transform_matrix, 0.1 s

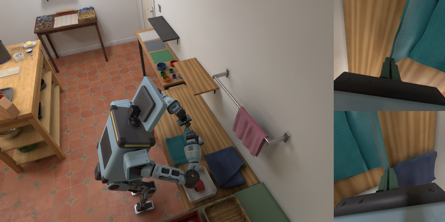R 546 -142 891, 35 2 -94, 94 0 35, 3. L 553 99 897, 34 1 -94, -94 0 -34, 3. Base. Camera 57 -964 2349, 20 65 -73, 94 -33 -4
right matrix: -0.005 0.938 0.347 0.546 1.000 -0.001 0.016 -0.142 0.016 0.347 -0.938 0.891; gripper: 0.003
left matrix: 0.006 -0.941 0.338 0.553 -1.000 -0.003 0.010 0.099 -0.008 -0.338 -0.941 0.897; gripper: 0.003
base: 0.000 0.000 0.000

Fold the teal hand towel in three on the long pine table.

right matrix: -0.005 0.937 0.349 0.546 1.000 -0.001 0.017 -0.142 0.016 0.349 -0.937 0.891; gripper: 0.000
left matrix: 0.006 -0.941 0.340 0.553 -1.000 -0.003 0.010 0.099 -0.009 -0.340 -0.941 0.897; gripper: 0.000
base: -0.003 0.000 0.000
